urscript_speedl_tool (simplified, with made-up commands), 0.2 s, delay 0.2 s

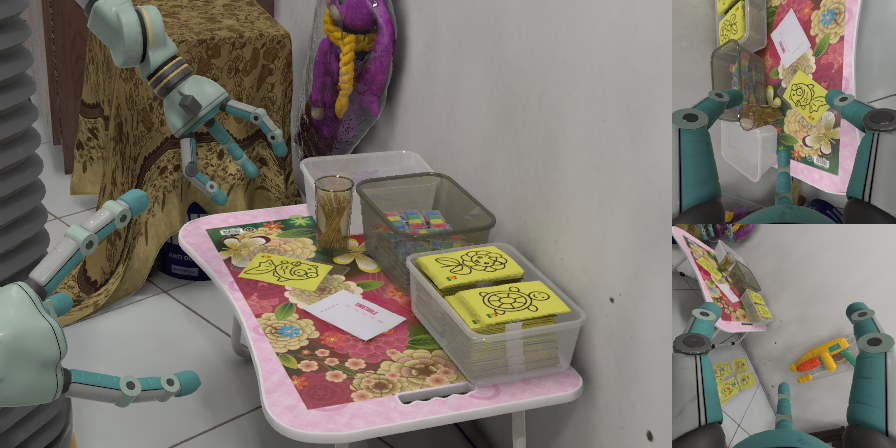R -152 427 758, 59 7 80, 76 -39 -52, 142, tips 0 -82 147, 71 41 147, -71 41 147. L -102 596 1422, 66 72 -23, -63 35 -70, 102, tips 0 59 146, 51 -29 146, -51 -30 146. Camera 1001, 1 43 90, 100 -3 0

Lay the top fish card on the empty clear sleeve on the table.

halt
